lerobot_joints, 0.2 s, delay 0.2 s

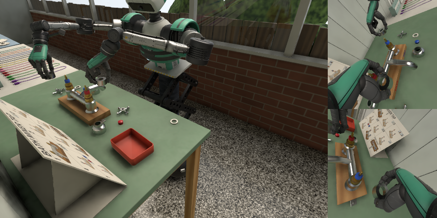R joints 111 39 -87 70 103 -66 -15, 661 -158 1009, -1 0 -100, 71 71 -1, 39, tips 15 19 124, 24 72 125, 6 73 126, -10 43 56, -22 42 51. L joints 107 50 -81 105 89 -66 12, 542 93 1003, 1 0 -100, -71 70 -1, 39, tips 15 -18 124, 24 -72 126, 6 -71 125, -10 -43 56, -22 -42 51. Torso joints 185. Base. Camera 943 839 1380, -61 -56 -56, -66 75 -4
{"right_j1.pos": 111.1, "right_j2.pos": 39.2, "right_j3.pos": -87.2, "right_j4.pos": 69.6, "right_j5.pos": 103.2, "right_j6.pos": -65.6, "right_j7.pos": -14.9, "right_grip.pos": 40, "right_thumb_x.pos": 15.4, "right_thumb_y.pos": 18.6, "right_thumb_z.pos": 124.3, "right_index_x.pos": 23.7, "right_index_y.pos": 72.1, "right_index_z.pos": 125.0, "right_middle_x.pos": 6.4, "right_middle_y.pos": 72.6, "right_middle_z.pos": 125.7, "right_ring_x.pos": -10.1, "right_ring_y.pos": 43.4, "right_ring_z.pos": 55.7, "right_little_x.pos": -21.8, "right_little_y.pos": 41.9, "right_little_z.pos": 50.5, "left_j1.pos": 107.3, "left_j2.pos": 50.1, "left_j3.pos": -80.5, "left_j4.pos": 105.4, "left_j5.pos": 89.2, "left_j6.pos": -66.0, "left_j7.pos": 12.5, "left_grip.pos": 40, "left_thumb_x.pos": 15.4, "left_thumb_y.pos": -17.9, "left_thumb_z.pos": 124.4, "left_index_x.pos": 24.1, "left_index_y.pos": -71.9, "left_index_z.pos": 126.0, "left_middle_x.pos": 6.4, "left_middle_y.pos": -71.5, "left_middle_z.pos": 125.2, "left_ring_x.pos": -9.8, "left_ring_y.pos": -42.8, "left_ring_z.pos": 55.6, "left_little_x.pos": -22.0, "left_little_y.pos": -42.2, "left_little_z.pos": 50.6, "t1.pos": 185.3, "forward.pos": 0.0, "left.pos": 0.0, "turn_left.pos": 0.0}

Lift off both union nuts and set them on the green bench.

{"right_j1.pos": 101.6, "right_j2.pos": 40.2, "right_j3.pos": -87.7, "right_j4.pos": 66.5, "right_j5.pos": 102.1, "right_j6.pos": -58.0, "right_j7.pos": -22.1, "right_grip.pos": 25, "right_thumb_x.pos": 16.1, "right_thumb_y.pos": 32.3, "right_thumb_z.pos": 122.2, "right_index_x.pos": 23.1, "right_index_y.pos": 66.5, "right_index_z.pos": 124.0, "right_middle_x.pos": 6.1, "right_middle_y.pos": 64.2, "right_middle_z.pos": 123.2, "right_ring_x.pos": -10.2, "right_ring_y.pos": 43.1, "right_ring_z.pos": 55.6, "right_little_x.pos": -21.5, "right_little_y.pos": 41.9, "right_little_z.pos": 50.5, "left_j1.pos": 99.2, "left_j2.pos": 57.2, "left_j3.pos": -85.1, "left_j4.pos": 117.8, "left_j5.pos": 79.1, "left_j6.pos": -58.0, "left_j7.pos": 18.6, "left_grip.pos": 25, "left_thumb_x.pos": 16.4, "left_thumb_y.pos": -31.5, "left_thumb_z.pos": 122.4, "left_index_x.pos": 22.9, "left_index_y.pos": -63.4, "left_index_z.pos": 124.1, "left_middle_x.pos": 6.4, "left_middle_y.pos": -66.9, "left_middle_z.pos": 124.0, "left_ring_x.pos": -10.0, "left_ring_y.pos": -42.7, "left_ring_z.pos": 55.6, "left_little_x.pos": -21.5, "left_little_y.pos": -41.7, "left_little_z.pos": 50.8, "t1.pos": 185.8, "forward.pos": 0.0, "left.pos": 0.0, "turn_left.pos": 0.0}
